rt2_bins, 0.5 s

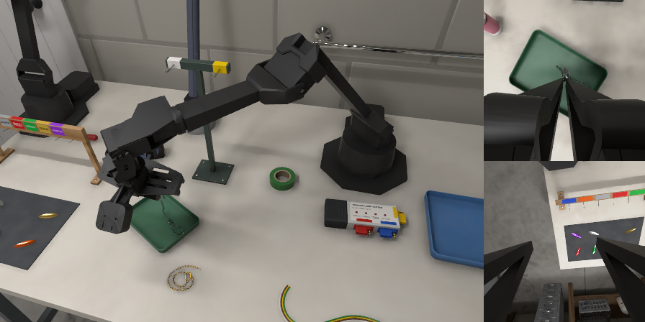R 300 -471 322, -1 -1 -100, 6 100 -2, 66. L 362 64 99, -32 -5 -95, 0 100 -5, 3. Camera 757 384 626, -69 -24 -68, -28 96 -5

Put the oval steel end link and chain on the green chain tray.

0 128 128 128 128 128 128 0 113 100 78 137 136 129 252
